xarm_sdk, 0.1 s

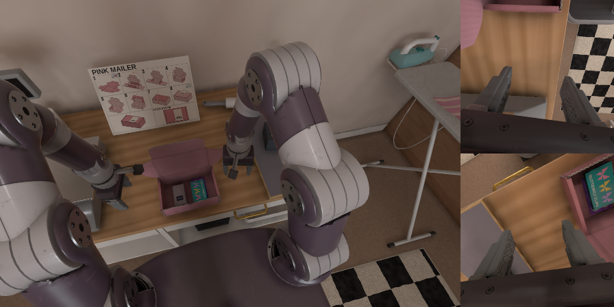R 394 -145 994, -1 0 -100, 28 96 -1, 67. L 400 233 998, 1 0 -100, -99 17 -1, 68. Base. Camera 43 -16 1677, 52 -15 -84, -27 -96 1
right.set_servo_cartesian([393.5, -144.7, 993.8, -179.6, -0.5, 163.9])
right.set_gripper_position(604)
left.set_servo_cartesian([400.4, 232.9, 997.7, -179.4, 0.0, -99.8])
left.set_gripper_position(618)
base.move(0.0, 0.0, 0.0)

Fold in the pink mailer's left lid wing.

right.set_servo_cartesian([392.2, -145.9, 994.1, -179.7, -0.4, 163.9])
left.set_servo_cartesian([399.0, 231.7, 998.5, -179.3, 0.1, -99.8])
base.move(6.3, 12.1, -3.2)
